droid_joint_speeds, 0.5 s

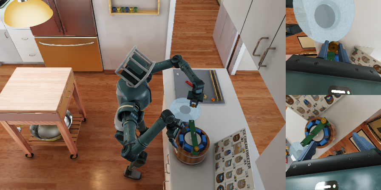R joints 129 77 -84 110 -80 107 -125, 390 -380 372, 42 0 -91, -32 -94 -15, 110. L joints 118 6 -101 71 118 -92 146, 479 -16 270, 0 0 -100, 99 -12 0, 29. Torso joints 455. Base. Camera 297 -1117 1507, -12 67 -73, 99 17 0

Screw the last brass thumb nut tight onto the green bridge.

[0.00, 0.00, 0.00, 0.00, 0.00, 0.00, 0.01, 0.00, -0.07, -0.65, -0.05, -0.74, 0.08, -0.04, 0.26, 0.83, 0.000, 0.000, 0.000, 0.000]
